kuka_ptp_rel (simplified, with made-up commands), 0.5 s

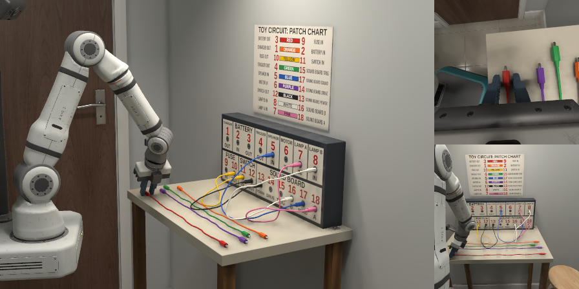R joints -21 17 130 47 43 -127, 381 244 16, -18 47 -86, 94 35 -1, 22. Torso joints 359. Base. Camera 327 -1771 592, 14 97 -20, 99 -14 1

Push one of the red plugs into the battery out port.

PTP_REL {A1 0.01, A2 0.13, A3 0.00, A4 0.12, A5 -0.06, A6 -0.16}
GRIP(0.0)
